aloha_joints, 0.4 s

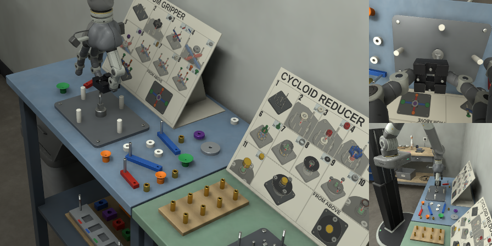R joints 7 38 32 127 -61 33 -54, 449 145 132, 2 -5 -100, -39 92 -6, 50, tips 0 -38 176, 30 98 176, 0 36 178, -30 95 176. Torso joints 917. Camera 224 -1316 962, 25 80 -55, 96 -27 5
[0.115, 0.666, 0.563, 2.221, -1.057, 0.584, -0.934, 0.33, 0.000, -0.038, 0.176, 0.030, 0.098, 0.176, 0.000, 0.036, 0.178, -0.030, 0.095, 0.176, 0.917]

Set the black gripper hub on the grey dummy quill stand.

[0.062, 0.670, 0.539, 2.245, -1.065, 0.558, -0.827, 0.24, 0.000, -0.023, 0.173, 0.030, 0.097, 0.176, 0.000, 0.012, 0.172, -0.030, 0.095, 0.176, 0.917]
